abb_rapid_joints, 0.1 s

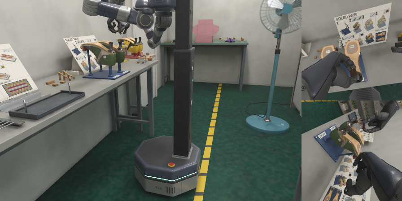R joints 52 58 -33 112 86 -106 -59, 437 -214 1123, 50 0 -87, 0 100 0, 27, tips 16 17 107, 16 76 107, 6 44 74, -10 40 66, -21 39 60. L joints 28 108 -64 113 93 -95 111, 366 0 1163, -19 -39 -90, -93 -21 29, 18, tips 14 -30 124, 23 -63 126, 6 -63 125, -10 -42 56, -22 -41 51. Torso joints 602. Base. Camera -396 1522 1203, 31 -89 -32, -95 -32 -3
T_ROB_R: MoveAbsJ [52.0,58.0,-32.7,112.1,85.5,-105.8,-58.8], vmax, fine, tool0;
T_ROB_R: g_MoveTo 27.4;
T_ROB_R: Set_thumb [16.4,17.3,106.8];
T_ROB_R: Set_index [16.2,75.5,107.5];
T_ROB_R: Set_middle [6.4,43.8,73.8];
T_ROB_R: Set_ring [-9.7,40.4,65.7];
T_ROB_R: Set_little [-20.9,38.8,59.9];
T_ROB_L: MoveAbsJ [27.9,108.0,-63.6,112.9,93.1,-95.0,110.6], vmax, fine, tool0;
T_ROB_L: g_MoveTo 18.0;
T_ROB_L: Set_thumb [14.3,-29.9,124.2];
T_ROB_L: Set_index [23.4,-62.6,125.5];
T_ROB_L: Set_middle [6.5,-63.2,125.3];
T_ROB_L: Set_ring [-10.0,-42.0,56.0];
T_ROB_L: Set_little [-21.8,-41.4,51.0];
Set_torso [601.7];
Set_base [0.0,0.0,0.0];

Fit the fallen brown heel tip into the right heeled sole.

T_ROB_R: MoveAbsJ [51.9,58.1,-32.7,112.1,85.6,-105.8,-58.7], vmax, fine, tool0;
T_ROB_R: g_MoveTo 27.6;
T_ROB_R: Set_thumb [16.4,17.3,106.9];
T_ROB_R: Set_index [16.2,75.6,107.8];
T_ROB_R: Set_middle [6.4,43.9,73.9];
T_ROB_R: Set_ring [-9.8,40.3,65.3];
T_ROB_R: Set_little [-20.7,38.7,59.9];
T_ROB_L: MoveAbsJ [24.2,109.1,-65.6,114.9,88.9,-97.2,108.6], vmax, fine, tool0;
T_ROB_L: g_MoveTo 3.1;
T_ROB_L: Set_thumb [16.0,-46.8,119.2];
T_ROB_L: Set_index [22.1,-53.4,122.6];
T_ROB_L: Set_middle [5.8,-55.4,122.2];
T_ROB_L: Set_ring [-10.5,-41.5,56.6];
T_ROB_L: Set_little [-21.1,-40.6,51.6];
Set_base [-0.1,0.0,0.0];
